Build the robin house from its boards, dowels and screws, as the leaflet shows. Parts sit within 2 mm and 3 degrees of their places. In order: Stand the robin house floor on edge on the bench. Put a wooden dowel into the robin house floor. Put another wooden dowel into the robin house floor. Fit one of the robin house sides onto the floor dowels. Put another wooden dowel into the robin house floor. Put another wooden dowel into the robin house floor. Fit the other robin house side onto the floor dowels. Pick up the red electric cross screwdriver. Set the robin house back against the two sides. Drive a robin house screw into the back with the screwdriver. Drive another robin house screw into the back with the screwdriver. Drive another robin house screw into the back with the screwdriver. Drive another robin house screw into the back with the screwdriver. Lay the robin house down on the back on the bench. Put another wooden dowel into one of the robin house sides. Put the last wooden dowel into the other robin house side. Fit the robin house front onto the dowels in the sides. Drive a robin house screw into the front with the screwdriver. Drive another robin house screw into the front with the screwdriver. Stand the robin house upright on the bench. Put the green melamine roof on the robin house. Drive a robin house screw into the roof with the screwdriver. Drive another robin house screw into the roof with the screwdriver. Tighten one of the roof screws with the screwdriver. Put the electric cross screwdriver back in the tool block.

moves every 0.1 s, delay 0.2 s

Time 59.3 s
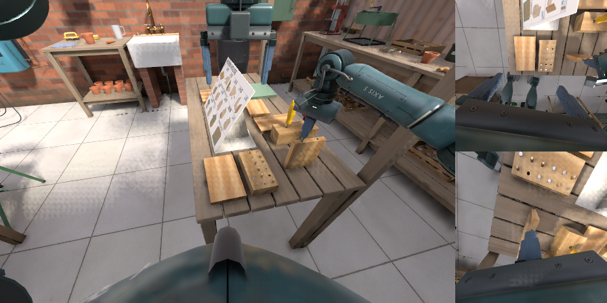C544 R560586358499600501429499570000e602546297 L502535343500600501600500500110e443495299 E500544

R501524500
R501524499
R501525499
R501524499498500499500
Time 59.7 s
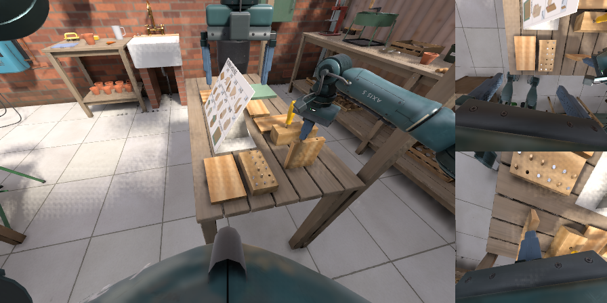C544 R560588359499600502429498570000e602548297 L503535344500600501600500500110e443495299 E500544

R501524499
hold
R501525500
hold
hold
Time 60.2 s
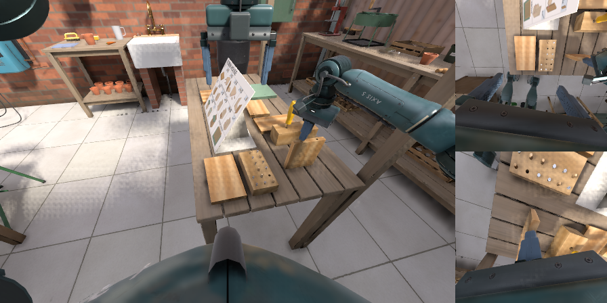C544 R560588359499600503429497570000e602548297 L503535344500600501600500500110e444495300 E500544

hold
R501515500499500500500
R500507500500500500500
R500502501
R500498500
R500491500
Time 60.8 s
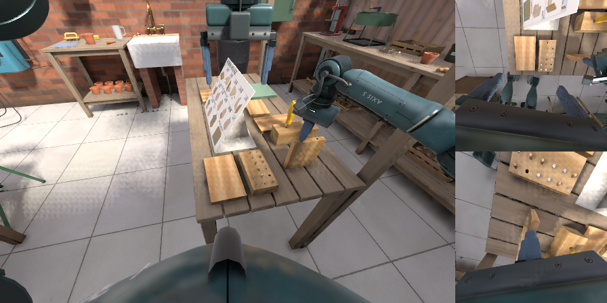C544 R560588358499600503429497570000e602548296 L502535343500600501600500500110e443495299 E500544

R497485500501500500524
R481482502502498502500
R465485504503495504500
R458498505501495504500
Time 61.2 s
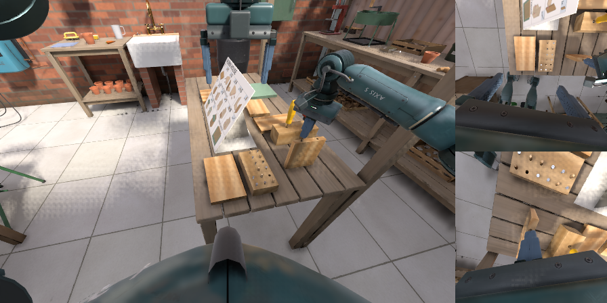C544 R559585358499600503429497570003e602546296 L502535343500600501600500500110e443495299 E500544

R459513504498497503500
R462526503497500501500
R467532503497501500500
R471537502498503498500
